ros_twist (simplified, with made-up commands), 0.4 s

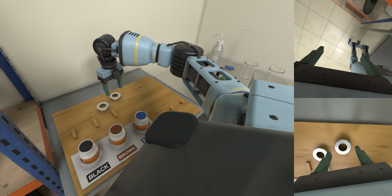R 568 -423 67, -1 0 -100, -6 -100 0, 70. L 261 344 294, 0 0 -100, 0 -100 0, 110. Base. Head -56 40. Camera 142 -71 452, 43 -64 -64, -83 -55 0

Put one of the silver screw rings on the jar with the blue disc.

right_twist: {linear: {x: 0.002, y: -0.002, z: -0.015}, angular: {x: 0.00, y: 0.00, z: 0.00}}
right_gripper: {position: 0.070}
left_twist: {linear: {x: 0.000, y: 0.000, z: 0.000}, angular: {x: 0.00, y: 0.00, z: 0.00}}
left_gripper: {position: 0.110}
cmd_vel: {linear: {x: 0.000, y: 0.000}, angular: {z: 0.000}}
head: {pan: 0.00, tilt: 0.00}
